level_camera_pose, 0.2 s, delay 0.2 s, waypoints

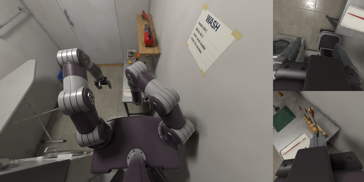R 101 736 409, 41 65 64, 84 0 -54, 4. L -289 703 443, 0 100 0, 100 0 4, 94. Camera 953, 0 87 50, 100 0 0
R525684352541565564584500446004 L428676361500600500600500504094

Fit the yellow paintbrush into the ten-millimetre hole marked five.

R528684356545554571584501446000
